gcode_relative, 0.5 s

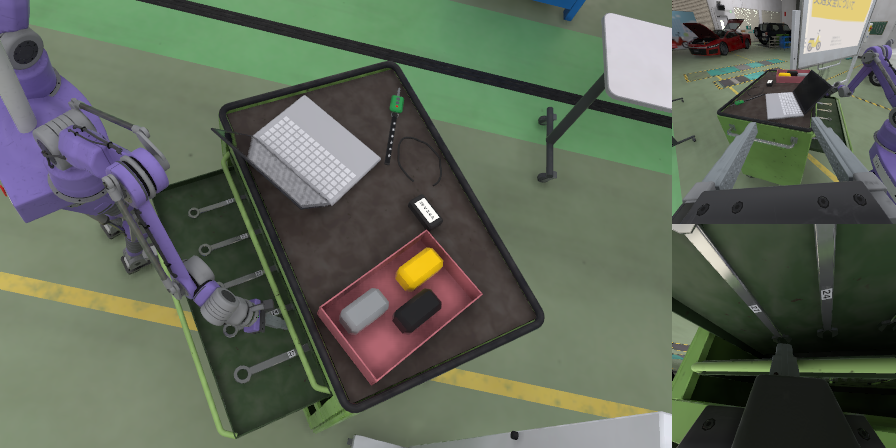R 218 -797 763, 58 -39 -72, 56 83 0, 0. L 502 113 1222, 6 -95 -31, -99 -9 10, 80. Camera -32 -1056 2209, 34 27 -90, 81 -56 14

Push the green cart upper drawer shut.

T1 G91 G1 X14.1 Y-2.6 Z0.1 A-0.2 B-0.4 C0.9 S0.0
